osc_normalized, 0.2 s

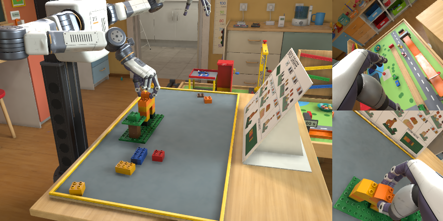R 468 -351 124, 0 0 -100, 100 -4 0, 30, tips 15 23 124, 24 68 125, 7 68 125, -10 43 56, -22 42 51. L 538 301 337, 0 0 -100, -100 0 0, 96, tips 15 12 123, 21 -106 124, 4 -106 125, -13 -107 122, -28 -104 102. Camera 807 -1339 517, -24 88 -40, 97 25 -1

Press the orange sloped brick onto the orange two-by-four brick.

[0.000, -0.001, 0.021, 0.000, 0.000, 0.000, 0.07, -0.001, -0.049, 0.001, 0.001, 0.055, 0.001, 0.001, 0.055, 0.001, 0.001, -0.011, 0.019, 0.003, -0.010, 0.011, 0.000, 0.000, 0.000, 0.000, 0.000, 0.000, -1.00, 0.000, 0.000, 0.000, 0.000, 0.000, 0.000, 0.000, 0.000, 0.000, 0.000, 0.000, 0.000, 0.000, 0.000, 0.000]
